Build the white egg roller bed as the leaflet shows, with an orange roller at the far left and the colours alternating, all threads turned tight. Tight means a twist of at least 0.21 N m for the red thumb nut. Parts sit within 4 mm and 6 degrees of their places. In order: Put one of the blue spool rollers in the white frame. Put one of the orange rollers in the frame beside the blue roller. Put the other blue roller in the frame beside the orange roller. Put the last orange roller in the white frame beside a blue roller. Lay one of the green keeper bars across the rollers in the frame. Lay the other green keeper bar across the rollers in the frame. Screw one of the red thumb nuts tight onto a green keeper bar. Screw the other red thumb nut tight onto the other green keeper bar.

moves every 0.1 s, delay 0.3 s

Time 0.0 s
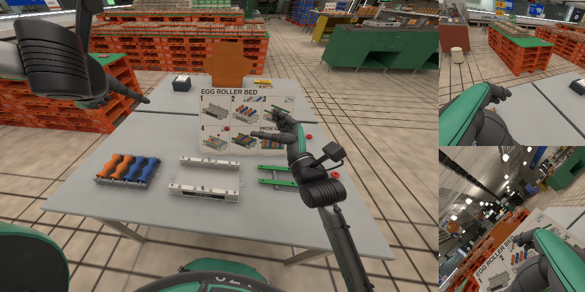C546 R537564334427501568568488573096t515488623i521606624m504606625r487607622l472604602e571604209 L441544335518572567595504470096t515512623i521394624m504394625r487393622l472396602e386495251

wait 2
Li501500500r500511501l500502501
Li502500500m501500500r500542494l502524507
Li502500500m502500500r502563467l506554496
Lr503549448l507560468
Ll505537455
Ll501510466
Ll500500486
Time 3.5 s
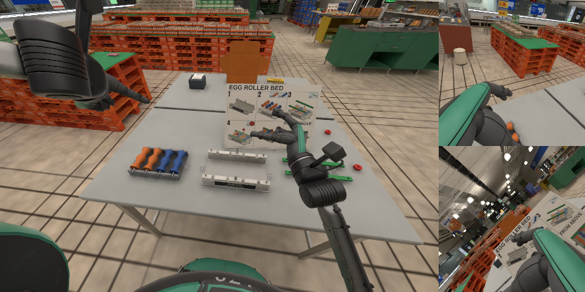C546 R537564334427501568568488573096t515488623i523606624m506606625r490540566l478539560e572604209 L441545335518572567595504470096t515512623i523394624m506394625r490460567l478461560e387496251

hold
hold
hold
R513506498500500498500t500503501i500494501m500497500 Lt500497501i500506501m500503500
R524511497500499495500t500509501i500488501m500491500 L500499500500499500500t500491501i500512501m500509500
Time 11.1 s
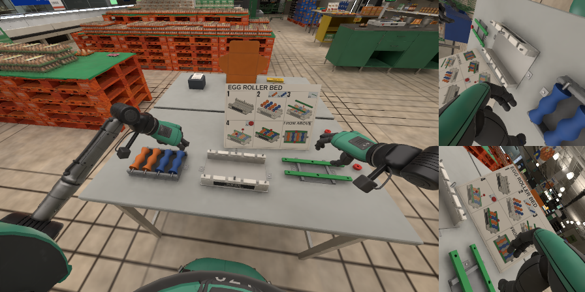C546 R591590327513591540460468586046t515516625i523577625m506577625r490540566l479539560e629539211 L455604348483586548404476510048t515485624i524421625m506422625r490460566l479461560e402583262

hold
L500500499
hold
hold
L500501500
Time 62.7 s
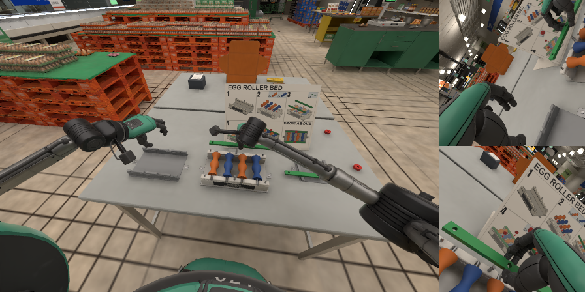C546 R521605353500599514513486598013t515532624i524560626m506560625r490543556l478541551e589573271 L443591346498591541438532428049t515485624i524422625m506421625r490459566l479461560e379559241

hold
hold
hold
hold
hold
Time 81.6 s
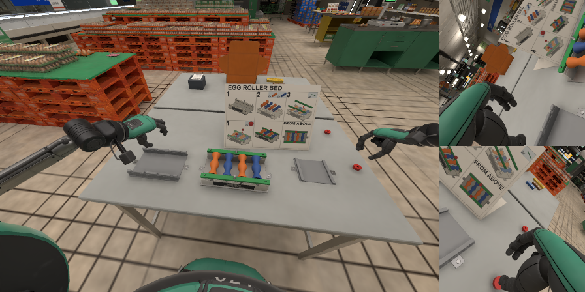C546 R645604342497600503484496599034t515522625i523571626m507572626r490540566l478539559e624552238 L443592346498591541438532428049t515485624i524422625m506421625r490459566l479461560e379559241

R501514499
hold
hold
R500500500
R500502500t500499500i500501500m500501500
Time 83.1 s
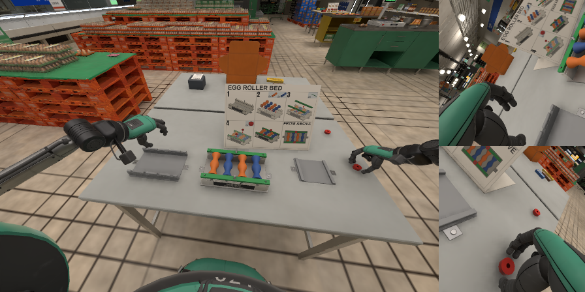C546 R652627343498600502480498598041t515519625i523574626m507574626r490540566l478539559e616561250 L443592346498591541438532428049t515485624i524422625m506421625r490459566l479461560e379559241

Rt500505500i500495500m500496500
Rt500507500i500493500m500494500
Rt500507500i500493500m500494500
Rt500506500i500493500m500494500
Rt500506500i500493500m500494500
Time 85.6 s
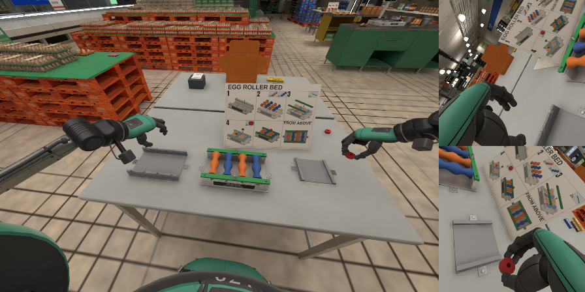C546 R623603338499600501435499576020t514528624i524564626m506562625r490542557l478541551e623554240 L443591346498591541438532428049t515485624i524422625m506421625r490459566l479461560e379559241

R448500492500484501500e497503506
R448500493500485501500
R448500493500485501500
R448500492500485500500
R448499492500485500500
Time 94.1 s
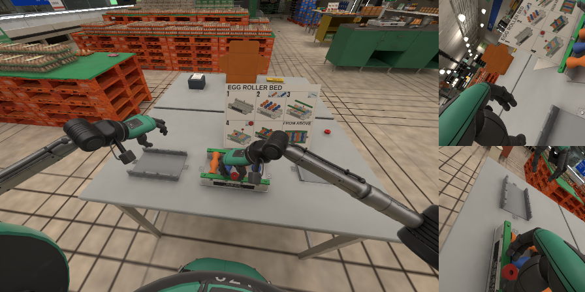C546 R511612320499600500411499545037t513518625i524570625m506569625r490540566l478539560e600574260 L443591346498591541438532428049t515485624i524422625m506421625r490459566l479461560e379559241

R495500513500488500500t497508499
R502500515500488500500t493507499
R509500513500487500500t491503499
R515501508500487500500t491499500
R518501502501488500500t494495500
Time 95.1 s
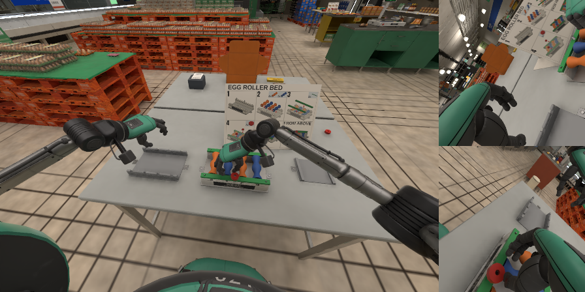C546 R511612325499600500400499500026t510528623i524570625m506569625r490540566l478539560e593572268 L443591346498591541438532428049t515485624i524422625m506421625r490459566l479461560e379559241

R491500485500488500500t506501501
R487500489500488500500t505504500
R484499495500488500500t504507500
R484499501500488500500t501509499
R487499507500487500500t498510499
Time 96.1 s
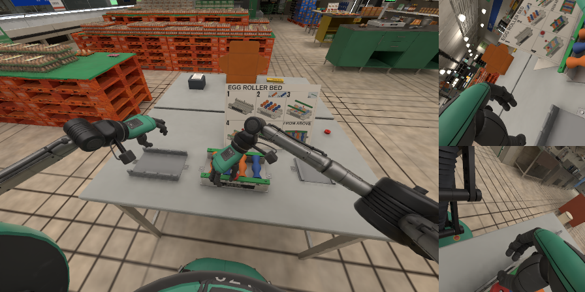C546 R505612317499600499411499454026t521528624i524570625m506569625r490540566l478539560e585571274 L443591346498591541438532428049t515485624i524422625m506421625r490459566l479461560e379559241

R521500503500488499500t499490501
R521501499500489499500t502490502
R514501499500493500500t505493502
Rt505497501
R500499500t503502500
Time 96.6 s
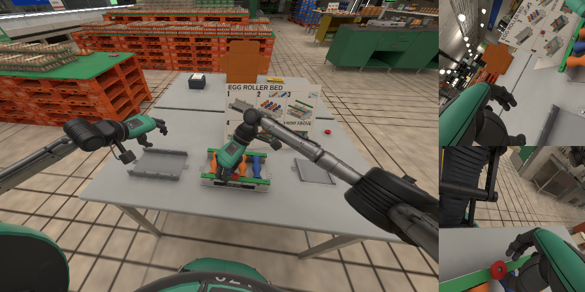C546 R511612322498600500424499435027t509527623i524570625m506569625r490540566l478539560e582568278 L443591346498591541438532428049t515485624i524422625m506421625r490459566l479461560e379559241

Rt502503500
Rt501503500
hold
R501500495
R501500487500500499500e510500495
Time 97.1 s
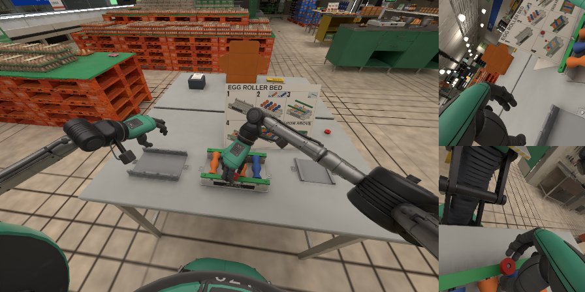C546 R514612321498600500428499430032t515522625i524570625m506569625r490540566l478539560e583568277 L443591346498591541438532428049t515485624i524422625m506421625r490459566l479461560e379559241

R498500482
R494500482t500503499
R488500486t500506499
R483500491t499509499
R481499499t497510498
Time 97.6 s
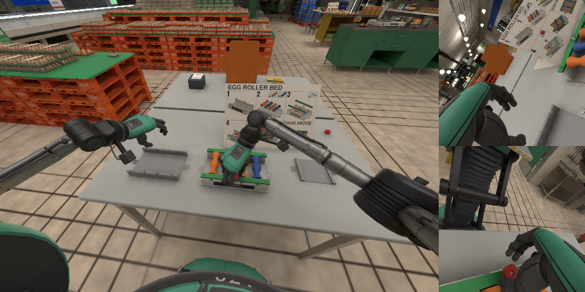C546 R514612317499600500428500431034t515520625i524570625m506569625r490540566l478539560e586568276 L443591346498591541438532428049t515485624i524422625m506421625r490459566l479461560e379559241

R483499508t494508498
R489499515t492503499
R497500518t493499500
R505501516t498496501
R512500513t500495501
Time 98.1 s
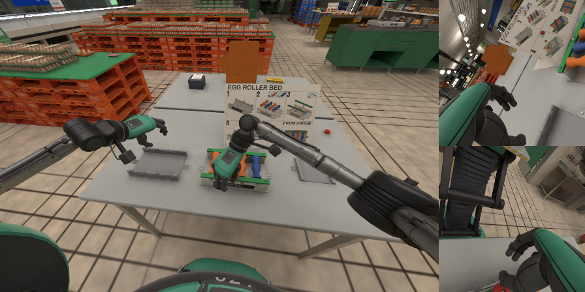C546 R507612314499600500428499431025t519529623i524570625m506569625r490540566l478539560e582569277 L443591346498591541438532428049t515485624i524422625m506421625r490459566l479461560e379559241

R516499508t502494502
R520500503t504493502
R518501499t505494502
R510500498t506496501
Rt502500500
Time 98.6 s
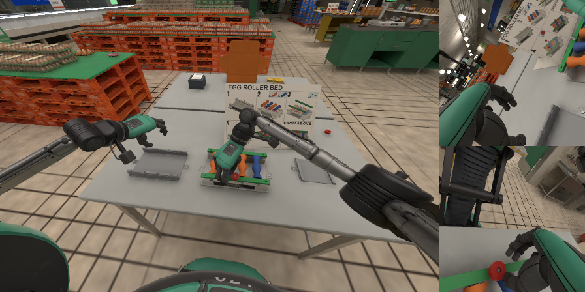C546 R510612321499600500428499430026t511528623i524570625m506569625r490540566l478539560e580567279 L443591346498591541438532428049t515485624i524422625m506421625r490459566l479461560e379559241

Rt500502499
R499500500
hold
Rt499500500
R500500500
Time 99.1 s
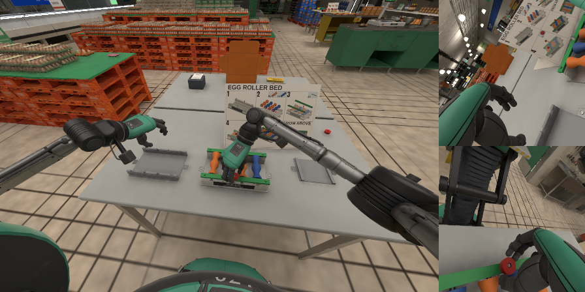C546 R515612321499600500428499431031t516523625i524570625m506569625r490540566l478539560e583567278 L443591346498591541438532428049t515485624i524422625m506421625r490459566l479461560e379559241

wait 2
Rt500498500i500502500m500503500
R500500500500498500500
R500500500500493500500m500502500
R500500500500487500500
R499500500500475500500
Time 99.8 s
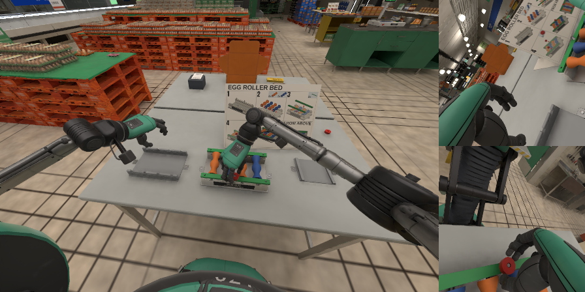C546 R514612321499600500428499430032t515523624i524571625m507570625r490540566l478539560e582567278 L443591346498591541438532428049t515485624i524422625m506421625r490459566l479461560e379559241

R499500499500464500500e475482517
R499499499500460500500e476471520
R500499500500460500500e476466519
R501500500500459500500e476468515
R501499500500462500500e478476510
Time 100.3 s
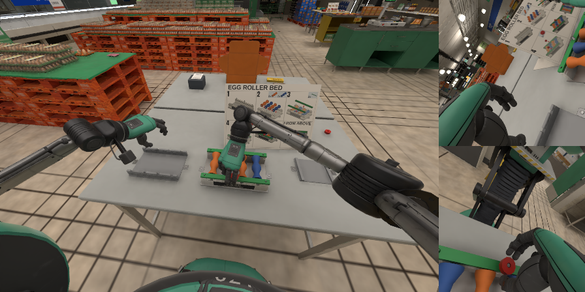C546 R514613321499600500465500406034t515522624i524572625m507572625r490540566l478539560e575563283 L443591346498591541438532428049t515485624i524422625m506421625r490459566l479461560e379559241

R500499499500477499500
R500500499500492499500
R500500500
hold
Rt500503500i500498500m500497500
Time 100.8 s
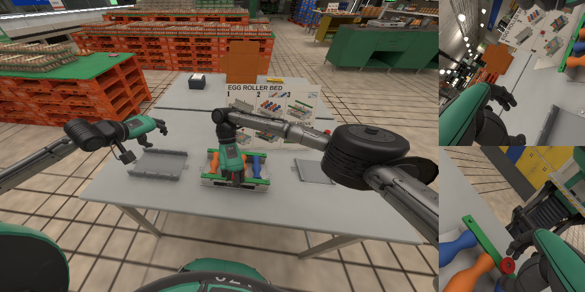C546 R514613321499600500524501403034t515522624i524572625m507572625r490540566l478539560e564550289 L443592346498591541438532428049t515485624i524422625m506421625r490459566l479461560e379559241

Rt500505500i500496500m500495500
Rt500505500i500496500m500495500
R500500500500501501500t500504500i500496500m500495500
R500500500500502501500t500504500i500496500m500495500
R500500500500509500500t500501500i500499500m500499500
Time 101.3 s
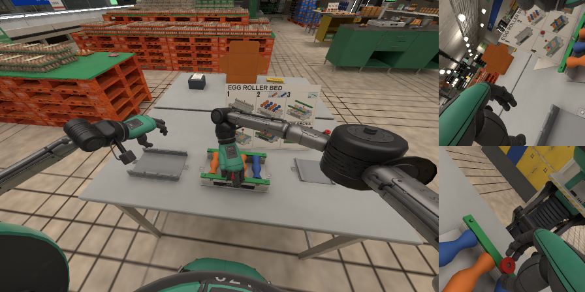C546 R514613321499600500524501403028t515526624i524569625m507568625r490540566l478539560e563550289 L443592346498591541438532428049t515485624i524422625m506421625r490459566l479461560e379559241

R500500500500519500500t501513496i499495498m499494497r500500499l500501498
R501500501500535500500t503525491i498489497m499489495r500500497l501500497e522503496
R501500500500548500500t505532487i498484495m499486494l501501497
R501499500500553500500r500500497l501501497
R501499500500554501500t506531487i498483494m500486494r500500497e547507483
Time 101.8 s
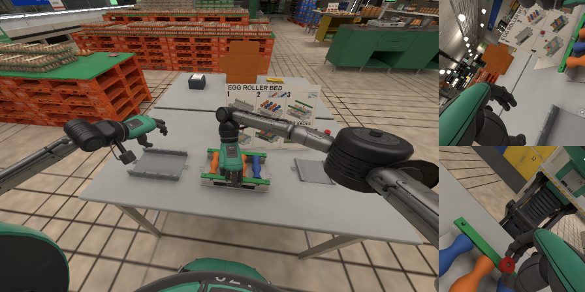C546 R514613321499600500502501400021t514529624i524566625m506564625r490540565l478539559e566551289 L443592346498591541438532428049t515485624i524422625m506421625r490459566l479461560e379559241

R501499499500555501500r500500497l500500498
R501500499500555500500r500500497l500500498e548502475
R501500499500555500500i497484495l500500498
R501499499501554501500r500501497l500501498
R501499499501549501500e531490479
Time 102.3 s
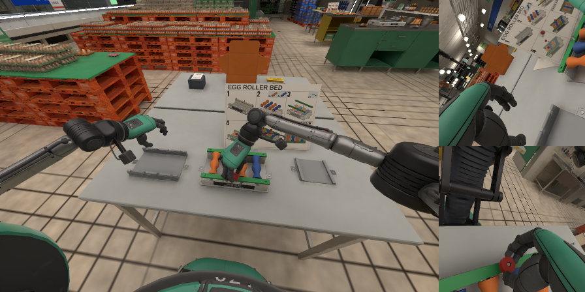C546 R514612322500600500417500444019t513530624i525565625m506563624r490540560l479540555e588554281 L443591346498591541438532428049t515485624i524422625m506421625r490459566l479461560e379559241

R500500498500544501500
R500500498500542500500t508531487i497483494r499501499l500501498
R499500498500542500500e509503490
R499500498500542500500
R499500498501544500500t509531487r500502499
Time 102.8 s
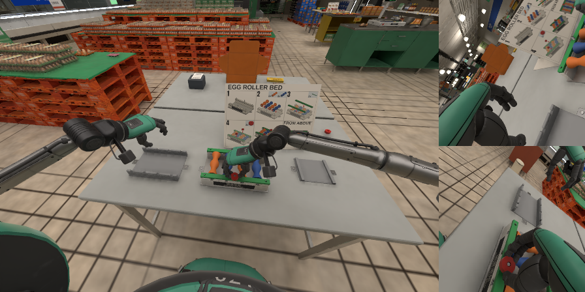C546 R515612322500600499405500533019t513530624i525565625m507563625r490541557l478541552e606551270 L443591346498591541438532428049t515485624i524422625m506421625r490459566l479461560e379559241

R499500499501547500500
R499499499501547500500
R499499499501542499500t511531487e478516512
R499499500500539499500
R499499500500538499500
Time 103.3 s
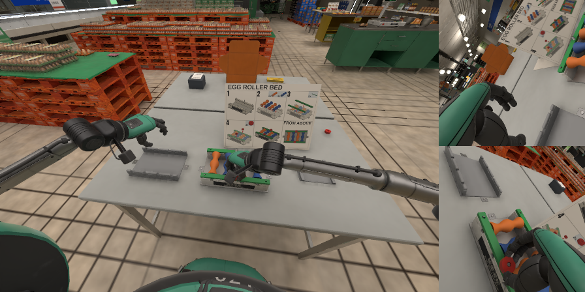C546 R515613321499600499460501592019t512530624i525565625m507563625r490543556l478542551e606557267 L443591346498591541438532428049t515485624i524422625m506421625r490459566l479461560e379559241

R499499500500537499500t512532487e469514514
R499499500500537499500
R499499500501528499500t515532486m498485493
R500499499501514499500
Rt519532486i496486495m499484493
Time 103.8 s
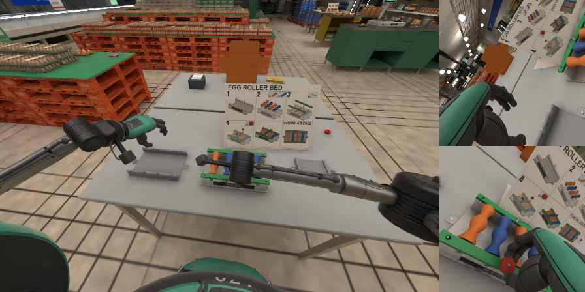C546 R515614321498600499530502595018t509531623i525564625m507564625r490543556l478542550e593565273 L443591346498591541438532428049t515485624i524422625m506421625r490459566l479461560e379559241

hold
Rt520532486m499484493
R500499500
R500499500499503500500t521532485i496484494
R500499500499511500500
R500499500500518500500e484505505
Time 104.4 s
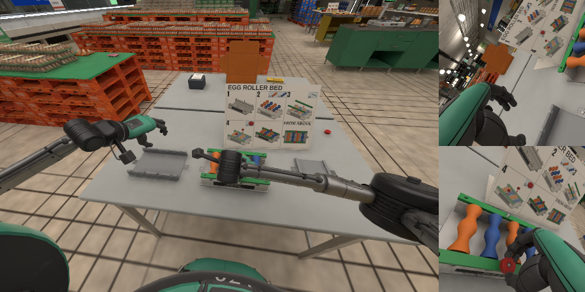C546 R515614321499600500547501589018t508531623i524564625m507564625r490543556l478542550e587569275 L443591346498591541438532428049t515485624i524422625m506421625r490459566l479461560e379559241

R499499500500521500500
R499499500500520500500e482504505
R499499500500513500500
Rt521532485i497482493m500488494
hold
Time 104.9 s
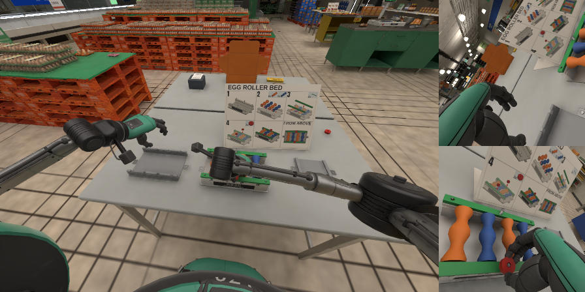C546 R515613321499600499564501577018t509531623i524564625m505563625r490543556l478542550e581570276 L443591346498591541438532428049t515485624i524422625m506421625r490459566l479461560e379559241

hold
Rt513523492i497487496m500491496
R498498501t505507499i498496499m500497499
Rt500499500i499501500m500501500
R499496501t501498500i499502500m500501500e500495503
R500484501500500500500t502498500i500502500m500502500e503481510
R503472501500498500500t502498500i500502500e509467515
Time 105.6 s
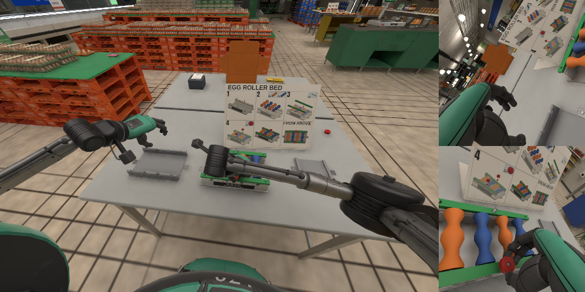C546 R515614321499600499571501570017t508532623i525565625m505562625r490543556l478542550e579571277 L443591346498591541438532428049t515485624i524422625m506421625r490459566l479461560e379559241

R518471501500493500500t502493500i500506500m500506500r500499502l500499501e526465507
R535477502500490500500t504488501i500511500m501512500r500498504l500499503e542473492
R546485503499490500500t505489501i499509500m501511500r500497505l501498506e549481480
R551492503499491500500i499504500r500499506l500499504e549487472
R551497503500492500500t502498500e547488467
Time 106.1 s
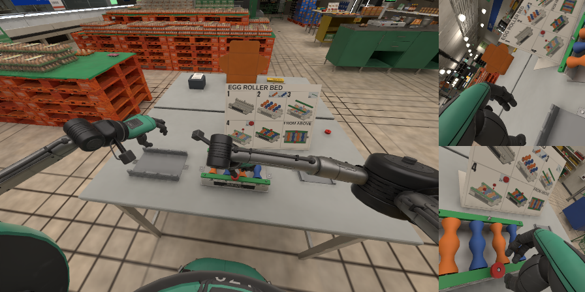C546 R519604321499600500569501573026t509527623i525570625m505566625r490543556l478542551e585559281 L443591346498591541438532428049t515485624i524422625m506421625r490459566l479461560e379559241

R551499503500492500500t501499500r500500504l500500502e544487463
R551499503500492500500t501500500m500501500r500500502e539486460
R551499503500491500500r500500502e535486457
R551499503500491500500r500500501l501500502e530485456
R551499503500491500500
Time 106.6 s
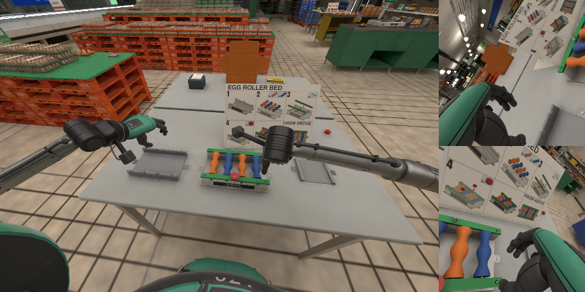C546 R545600323499600500555501583046t514517624i524578625m506577625r490541564l478540556e610551265 L443591346498591541438532428049t515485624i524422625m506421625r490459566l479461560e379559241

R551499503501491500500
R551500503500492499500l500499501
R552500503500492499500
R551499504500491500500
R551499503500491500500
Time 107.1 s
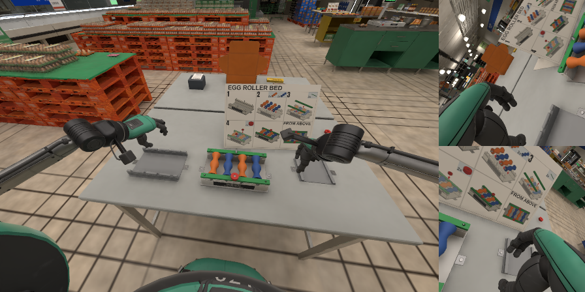C546 R573599325499600500540500592046t514516624i524578625m506577625r490540566l479540559e625543242 L443592346498591541438532428049t515485624i524422625m506421625r490459566l479461560e379559241

R551499503500491500500
R551499503501491500500
R552500503501491500500
R552500503500491500500
R551499503500491500500
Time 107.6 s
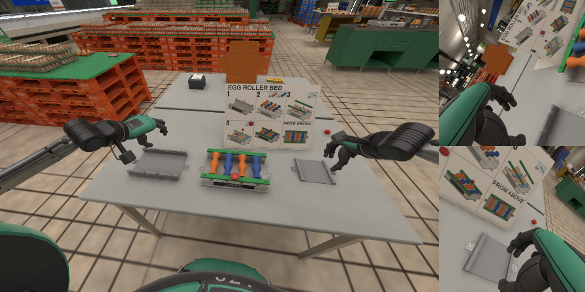C546 R601599327499600500524500597046t515516624i524578625m506577625r490540566l479539560e629538225 L443591346498591541438532428049t515485624i524422625m506421625r490459566l479461560e379559241

R551499503500492500500
R550500503500492500500
R546500503500491500500
R541500503500492499500
R532499502500495499500
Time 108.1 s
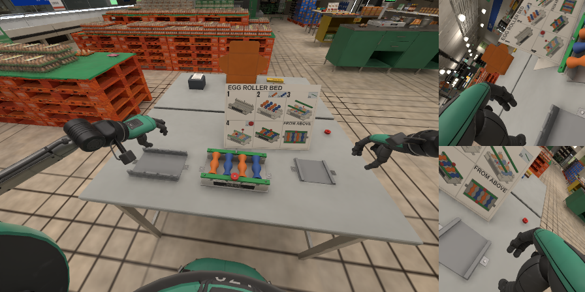C546 R630598329498600501508499600046t515516624i524578625m506577625r490540566l479539560e630536221 L443591346498591541438532428049t515485624i524422625m506421625r490459566l479461560e379559241

R523499501
R511499501
R503500500
hold
hold
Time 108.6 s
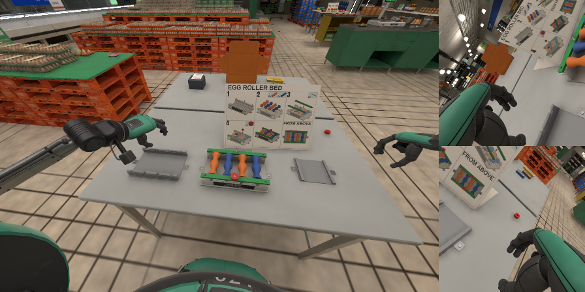C546 R650598330498600501497499600046t515516624i524578625m506577625r490540566l479539560e629538226 L443592346498591541438532428049t515485624i524422625m506421625r490459566l479461560e379559241

B500500501
B500495506
B500485516
B501474528
L505498499500500501500 B502465539
B503458547
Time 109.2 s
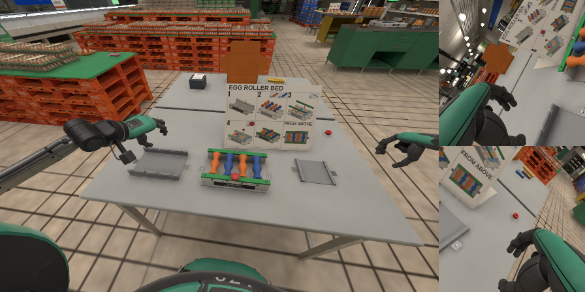C546 R651598330499600501497499600046t515516624i524578625m506577625r490540566l479539560e630538225 L443592346499591541439532428049t515485624i524422625m506421625r490459566l479461560e379559242

B503453554
B503450558
B503449559
B504450557
B503453553
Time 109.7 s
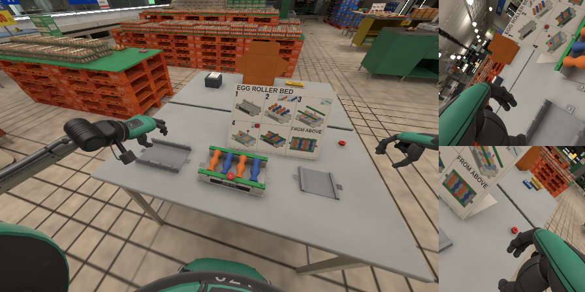C546 R650598330498600501497499600046t515516624i524578625m506577625r490540566l479539560e626538224 L443591346498591541438531428049t515485624i524422625m506421625r490459566l479461560e377559245

R500500501 B502459547
B502466539
B502475529
B500485517
hold
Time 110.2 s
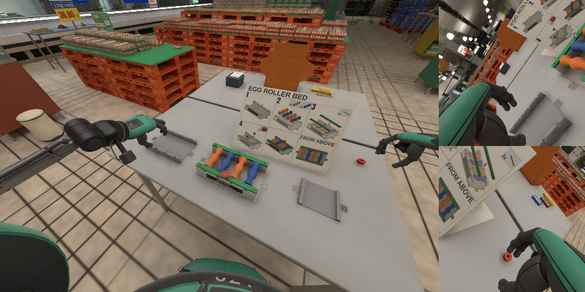C546 R650599330498600501497499600046t515516624i524578625m506577625r490540566l479539560e626538225 L443591346498591541438531428049t515485624i524422625m506421625r490459566l479461560e376559243

hold
hold
hold
hold
hold
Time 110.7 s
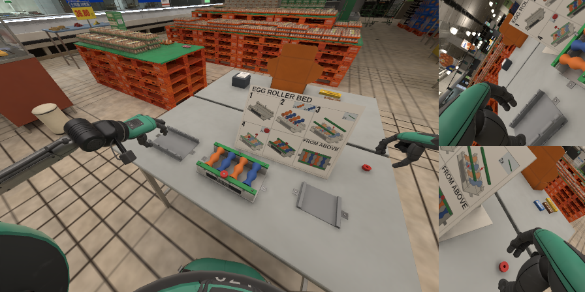C546 R651598330499600501497499600046t515516624i524578625m506577625r490540566l479539560e629538227 L443591346498591541438531428049t515485624i524422625m506421625r490459566l479461560e379559241

hold
hold
R508502509
R517507519
R522517524
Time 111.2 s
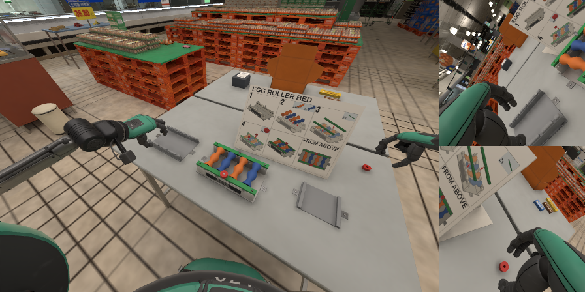C546 R650598330498600501497499600046t515516624i524578625m506577625r490540566l479539560e629538226 L443591346498591541438531428049t515485624i524422625m506421625r490459566l479461560e379559241

R521526523
R515533516
R508534509
R504529503501500499500
R501522501
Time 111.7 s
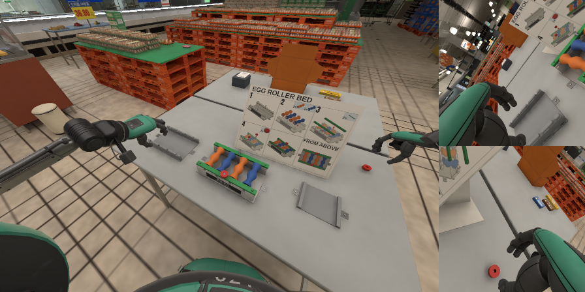C546 R659607340498600501497499600046t515516624i524578625m506577625r490540566l479539560e625544241 L443591346498591541438531428049t515485624i524422625m506421625r490459566l479461560e379559241

R501513500
hold
hold
hold
hold
